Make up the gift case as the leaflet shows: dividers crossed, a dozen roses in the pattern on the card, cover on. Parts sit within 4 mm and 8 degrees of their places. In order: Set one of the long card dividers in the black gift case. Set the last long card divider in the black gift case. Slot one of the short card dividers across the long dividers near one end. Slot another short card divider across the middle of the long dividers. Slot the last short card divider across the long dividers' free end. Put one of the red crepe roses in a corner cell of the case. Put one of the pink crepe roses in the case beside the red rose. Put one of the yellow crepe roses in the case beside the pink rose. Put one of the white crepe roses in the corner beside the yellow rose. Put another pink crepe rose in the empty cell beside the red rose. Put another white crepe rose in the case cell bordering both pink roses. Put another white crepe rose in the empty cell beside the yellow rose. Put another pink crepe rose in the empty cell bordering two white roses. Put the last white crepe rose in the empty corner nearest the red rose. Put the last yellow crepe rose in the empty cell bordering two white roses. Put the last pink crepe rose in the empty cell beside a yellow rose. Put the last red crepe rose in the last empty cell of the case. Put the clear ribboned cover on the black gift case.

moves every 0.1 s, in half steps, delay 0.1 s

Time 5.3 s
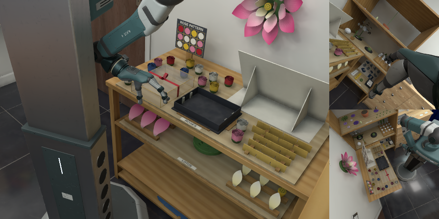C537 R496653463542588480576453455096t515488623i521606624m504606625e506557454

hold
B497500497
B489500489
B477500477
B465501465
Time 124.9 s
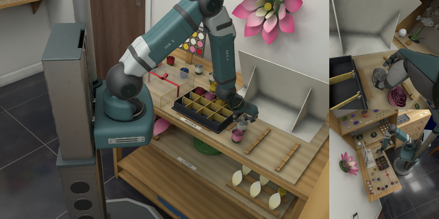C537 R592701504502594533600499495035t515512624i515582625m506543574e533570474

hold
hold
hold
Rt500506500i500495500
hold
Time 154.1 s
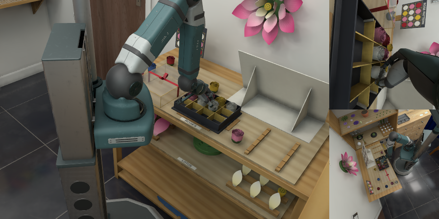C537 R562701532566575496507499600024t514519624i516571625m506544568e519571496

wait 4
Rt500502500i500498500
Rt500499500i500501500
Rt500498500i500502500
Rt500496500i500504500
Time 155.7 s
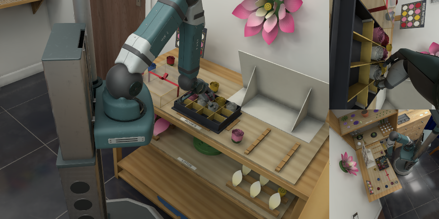C537 R562698532566575496507499600033t515514624i515579625m506544574e518570496

R508462486505512508500
R515476479511520513500
R519488472513526517500
R518494469514530520500
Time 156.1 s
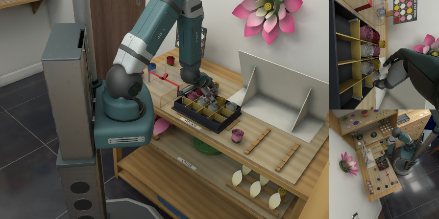C537 R564691529560580494518495598033t515514624i515580625m506544574e514563489

R520496466516530521500
R522498467517532519500
R522500467517532519500
R522500467516532516500
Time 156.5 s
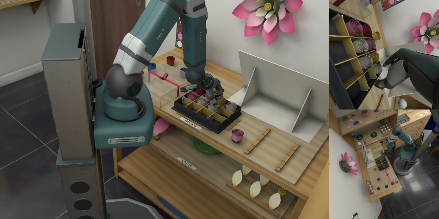C537 R567691522546589492540488591033t515514624i515580625m506544574e515561484

R520500466516530516500
R520500466516532516500
R521498464516532516500
R521498464516532516500
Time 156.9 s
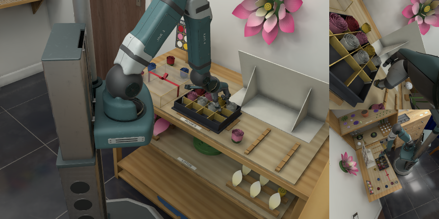C537 R571691516532594494561484577033t515514624i515580625m506544574e517561480

R520500466517532515500
R519502465517532515500
R519500465517532515500
R521500464518534513500
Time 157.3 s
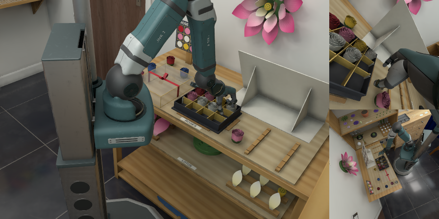C537 R574691509521598500579484559033t515514624i515580625m506544574e518560477

R521500464518534513500
R520502463518532513500
R520500463518532513500
R520500463518532513500
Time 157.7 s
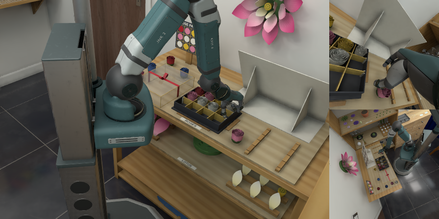C537 R578691502512599509592485536033t515514624i515580625m506544574e520560473

R519500465518532513500
R517502463519534511500
R518502462519534511500
R518504462517532510500
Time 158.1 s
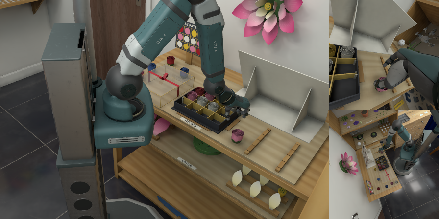C537 R581691496507598519599490514033t515514624i515580625m506544574e522560469

R517506463517532510500
R516510465516530509500
R513516473513522505500
R507522483508514502500
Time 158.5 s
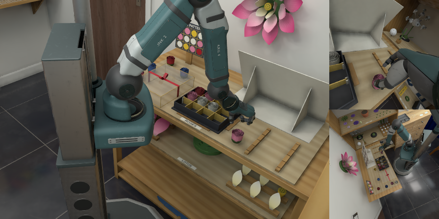C537 R584693489506595531599498488033t515514624i515580625m506544574e524561466

R502520492
hold
R499502497
hold
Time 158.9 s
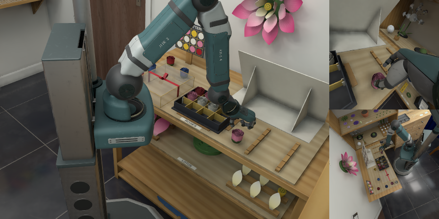C537 R585696488507594533599499484033t515514624i515580625m506544574e528564465

hold
hold
R495516497t500498500i500502500
R490530494499502502500
R491538495
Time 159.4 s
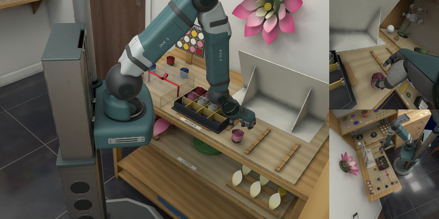C537 R585696488507594533599499484033t515514624i515580625m506544574e529564466

R495538497
R498524499
R501508498500500500500
hold
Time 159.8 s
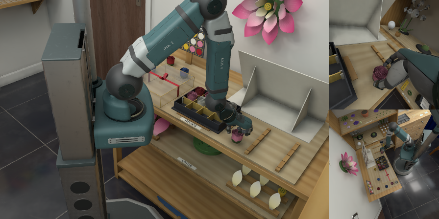C537 R583704487506594533599500483035t515512624i515581625m506544574e534569467

hold
R500500500
hold
Rt500505500i500495500
hold
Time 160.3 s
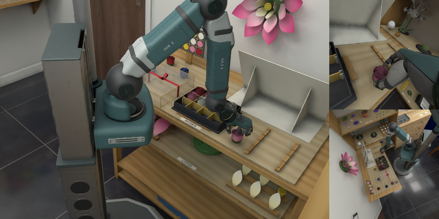C537 R583704487506594533599500483035t515512624i515581625m506544574e534569467

Rt500505500i500495500
Rt500504500i500495500
Rt500499500i500499500
Rt500503500i500497500
Rm500500497
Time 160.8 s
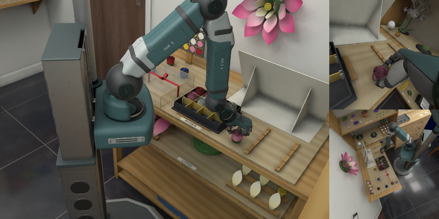C537 R583704487506594533599500483029t515516625i515576625m506544574e534569467

Rt500505499i500496499
R500498500t500505499m500500497
R500486500m500500497
R500468500i500496500
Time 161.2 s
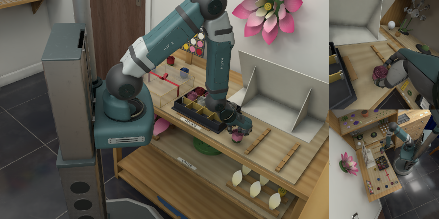C537 R583704487506594533599500483027t515518624i515575625m506544570e534569467

R500442500
R499424502
R495428516500496500500
R490446536500490500500
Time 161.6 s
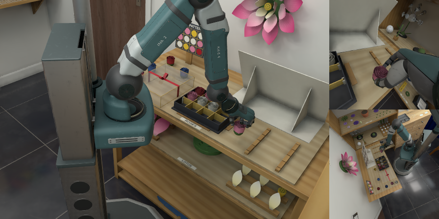C537 R583691487506594533599499483026t515518624i515575625m506544569e525561464

R485468565500482500500
R480484590500478500500
R477492602500474500500
R475498606500474500500
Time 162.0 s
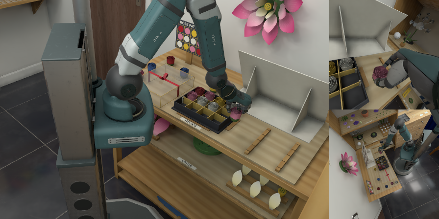C537 R580685501502594533600499496026t515519624i515574625m506544569e517556467

R476504600501476498500
R477514586503480499500
R484532558502488501500
R490552529502494501500
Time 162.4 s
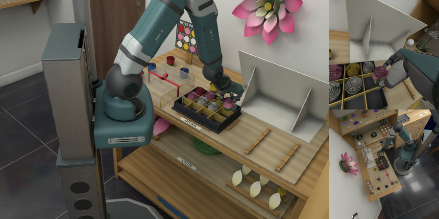C537 R575687520497594533599499512025t515519624i515574625m506544568e516558476

R497562510
R498562503
R499550502
R500534500
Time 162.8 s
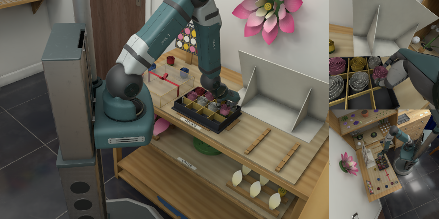C537 R575699522496594533599499513025t515519624i515574625m506544568e524566482

R501516498t499504500i501496500
R499506497
hold
hold
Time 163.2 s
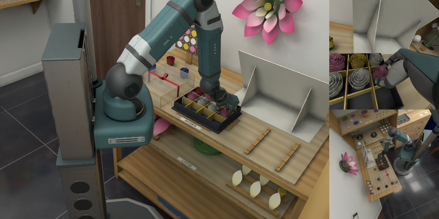C537 R575703522497594533599499513024t514519624i515573626m506544568e527570484

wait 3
R502500501
Rt501505499i500495499
hold
hold
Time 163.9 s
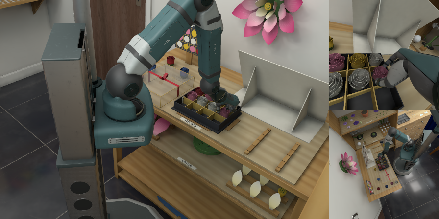C537 R575703522497594533599499513024t514520624i516573626m506544568e527570484

Rt500502500i500498500
Rt499500500i500501500
Rt499497500i500503500
Rt500495500i501505500
Rt500494500i500506500m500500501
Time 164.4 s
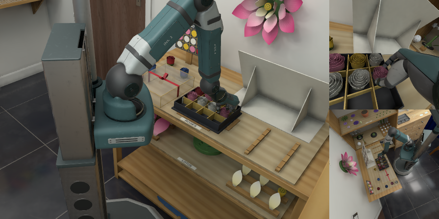C537 R575703522497594533599499513025t514519624i515574625m506544568e527570484

Rt501496500m500500503
Rm500500504
Rm500500504
R501486498
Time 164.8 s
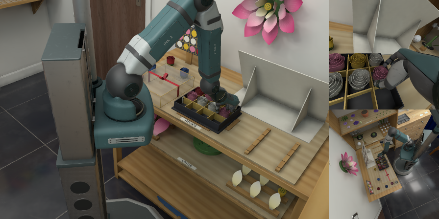C537 R575703522497594533599499513033t514514624i515579625m506544570e527570484

R501462498
R497442501500498500500m500500501
R492434505498496499500
R477444515497488498500
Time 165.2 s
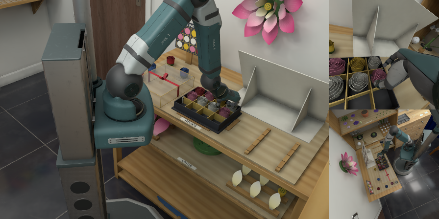C537 R575696522497594533599499514033t515514624i515580625m506544574e523565481

R454464526491478495500
R438484538491470492500
R430496545489464491500
R426502547490462489500
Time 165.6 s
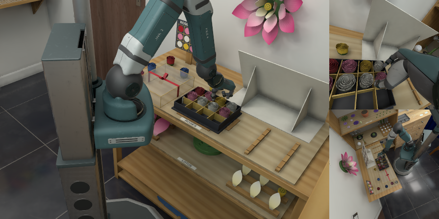C537 R567688526496596528596496527033t515514624i515580625m506544574e514559480

R424502546490462489500
R424502546490462489500
R425502549492462490500
R426502547492462490500
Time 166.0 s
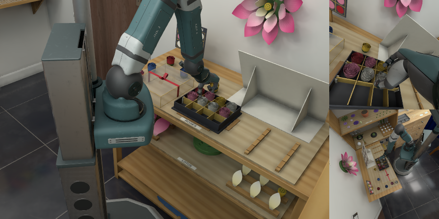C537 R552688535497598519585492553033t515514624i515580625m506544574e508557484

R424502546492462490500
R425502544493462489500
R425502544493462489500
R425502544493462489500
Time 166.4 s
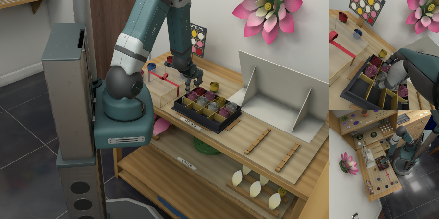C537 R537689544501599512566490574033t515514624i515580625m506544574e502557489

R425502544494462490500
R426504543495462488500
R426504543495462488500
R425502542495462488500
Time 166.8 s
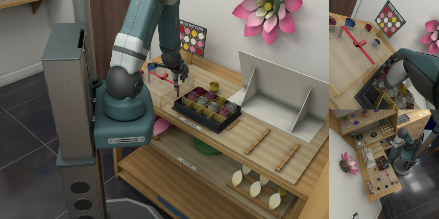C537 R523689552507599508543489590033t515514624i515580625m506544574e496557493

R422502542495462488500
R422502542496462486500
R424502543498462487500
R423502540498464487500
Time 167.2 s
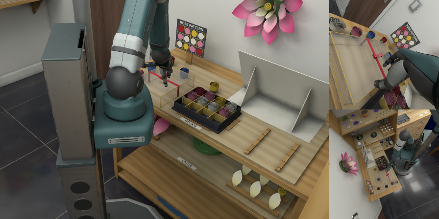C537 R508690561515599508515490598033t515514624i515580625m506544574e490558497

R422502542499464486500
R422504542499462486500
R419504543499462486500
R417504542499462486500
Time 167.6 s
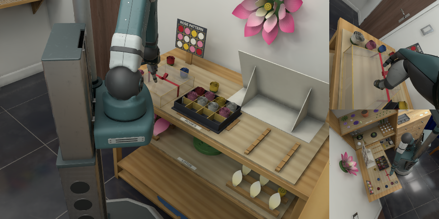C537 R493690570523597512488491599033t515514624i515580625m506544574e483560501

R417502542500462484500
R417502542500464484500
R416504544502464485500
R416506544502464485500
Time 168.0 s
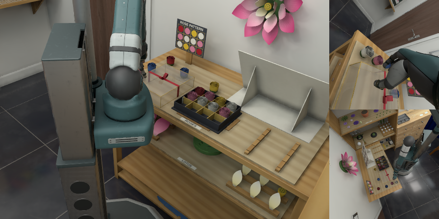C537 R477691579531593518461495592033t515514624i515580625m506544574e475563506

R419512538502466485500
R435518531503474488500
R461524519501486494500
R483522506501494498500
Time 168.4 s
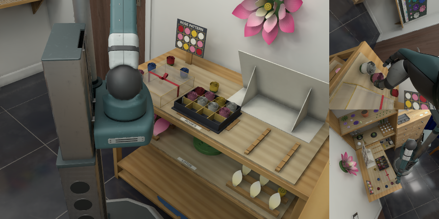C537 R462693588536589527440499580033t515514624i515580625m506544574e468567510

R493512500
hold
hold
hold
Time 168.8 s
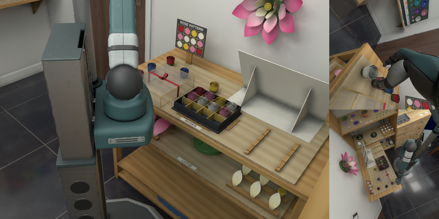C537 R460696589536589528438500579033t515514624i515580625m506544574e467570513

hold
R498514499t500498500i500502500
R498528496
R498538496
R498534499502500501500
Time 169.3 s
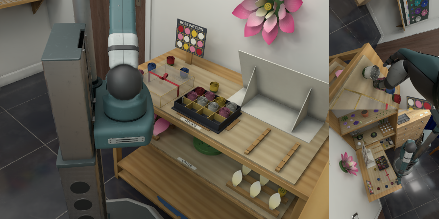C537 R460698588535589528438500579034t515513624i515581625m506544574e467571514

R498522499
hold
hold
hold
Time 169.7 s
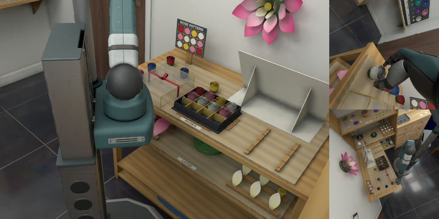C537 R459704588535589529438499579036t515512624i515581625m506544574e466575517

Rt500506500i500495500
hold
Ri500495500
Rt500504500i500495500
Rt501500500i500499500
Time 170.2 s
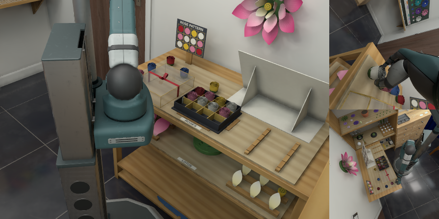C537 R459704588535589529438499579029t515517624i515577625m506544574e466575517

Rt501503500i501496500m500500498
Rm500500497
Rt500505499i500496499m500500497
R500492500i500496499m500500497
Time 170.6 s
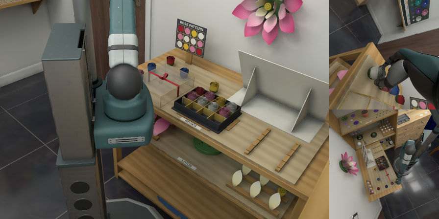C537 R459704588535589529438499579028t515517624i516575626m506544572e466575517

R500476500m500500497
R500450500i500496500
R500422500
R509414493
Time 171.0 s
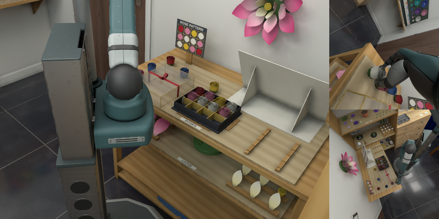C537 R459699588535589529438499579026t515518624i515575625m506544569e467571514

R520424486500504500500
R544450473500508500500
R570474455498514499500
R586492444498518499500
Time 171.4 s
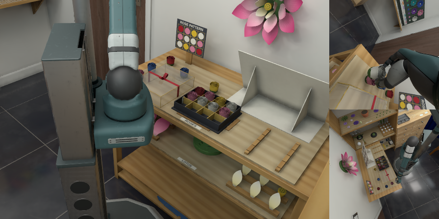C537 R464684585536589528440498580026t515519624i515575626m506544569e470561503

R592500438500520500500
R594502439500522500500
R597502438498522499500t499504500i500496499
R598502439498524499500
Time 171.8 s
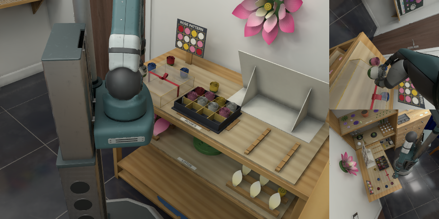C537 R479683574539589524450499587025t515519624i515574626m506544569e476556497

R597502438501524498500
R597502438501526498500
R597502438498528499500
R599502438498528499500
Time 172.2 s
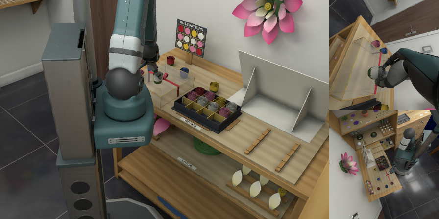C537 R498683561542589517466499594025t514519624i515574625m506544569e483554492

R599502438498528499500
R597506438498530499500
R592510443500528500500
R574522453501522498500
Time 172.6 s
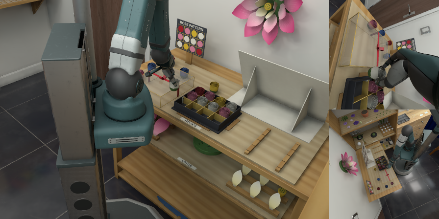C537 R519684547545589506488499599024t514520624i515573625m506544569e490553487

R548540470499514497500
R524558486498506499500
R511568497
R504562498
